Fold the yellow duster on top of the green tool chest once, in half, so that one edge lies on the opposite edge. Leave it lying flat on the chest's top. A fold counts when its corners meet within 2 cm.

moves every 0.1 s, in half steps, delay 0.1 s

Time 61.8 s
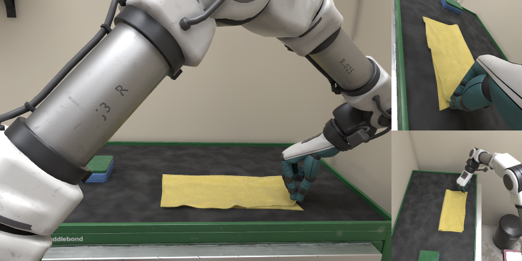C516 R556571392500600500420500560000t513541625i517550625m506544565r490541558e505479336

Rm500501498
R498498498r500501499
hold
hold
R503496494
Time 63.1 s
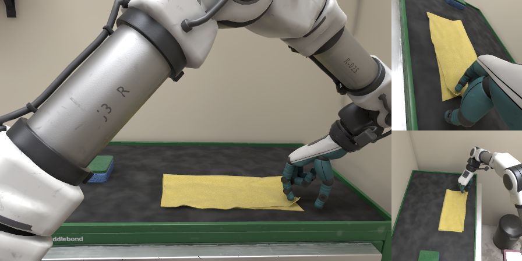C516 R559571389504600497420505560025t515519624i515575625m506543574r490541566e505480336

R510498487497500495500
R510496487
R510496489498500498500
R507496491
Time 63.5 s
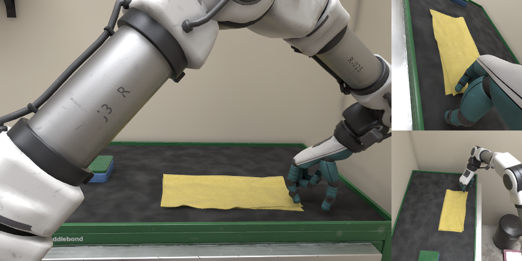C516 R562572387506600495421507560025t515519624i515575625m506543574r490541566e506480336

R505498493
R503500494
R501500496
R498498498500500498500
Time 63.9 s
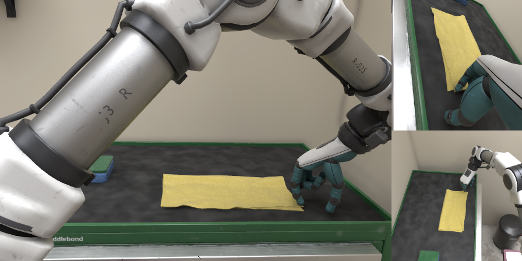C516 R563572386506600495421508560025t515519624i515575625m506543574r490541566e506481336

R498498498
hold
R498496498
R498480498
R498458498
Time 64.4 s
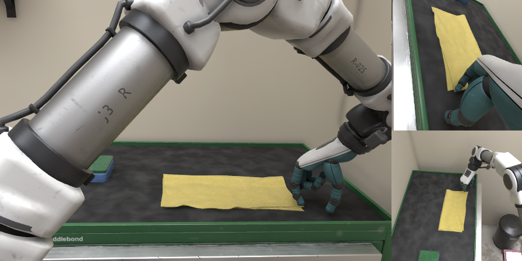C516 R563572386507600495421508560025t515519624i515575625m506543574r490541566e506480335

R496438499500504502500
R494430501501510504500
R492430501505516505500
R490438503507522507500
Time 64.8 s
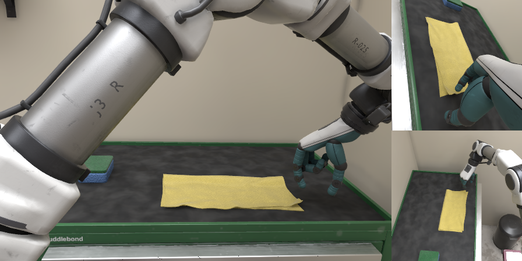C516 R563559387505600496424507564025t515519624i515575625m506543574r490541566e502476333

R489450505507524507500
R492464503505520505500
R494480499504510503500
hold
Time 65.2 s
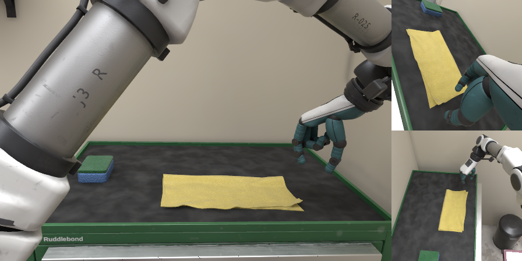C516 R561551388501600499434501575025t515519624i515575625m506543574r490541566e499473330

R498496500
hold
R498496498
hold
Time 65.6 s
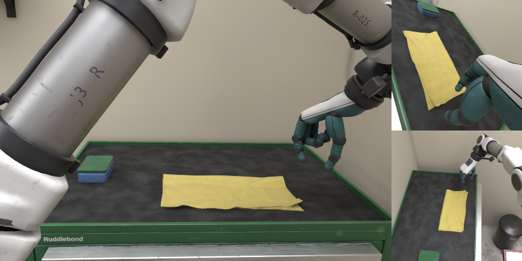C516 R561550388500600500434500576025t515519624i515575625m506543574r490541566e499473330

R492510501502496500500t500506500i500490500
R483534510504490503500
R474552517503484505500t500505500i500495500
R471560520503482505500t500504500i500497500
R471556520503482505500t500504500
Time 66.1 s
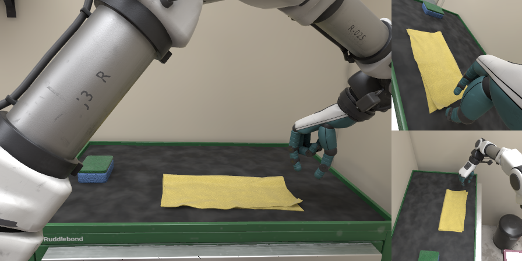C516 R557559391498600502428497569015t515524624i515567625m506543574r490541566e502476332

R474548517503484505500t500502499i500497499
R483532510504490503500t500506498i501493498m500500498r500500498
R492512503502496500500t500502500i500498500m499500500r500499500
Rt500505499i500496499m500500499r500500499
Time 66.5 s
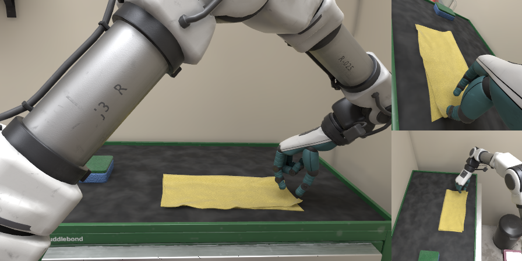C516 R553569395495600504422494562007t515530623i516561624m506543573r490541565e505479335

Rt501507498i501494498m500500497r500500497
Rt499498501i499504501m500500501r500500501
R503496492502500502500r500500502
R510494485507500509500t499495502r500500502
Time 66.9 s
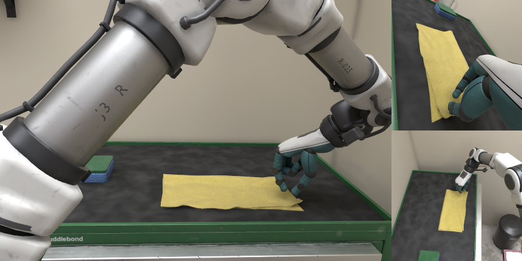C516 R553568395495600504422493562005t515532623i516561625m506543573r490540565e505479334

R515492482510500514500
R515492482510500514500
R510494485509500509500
hold
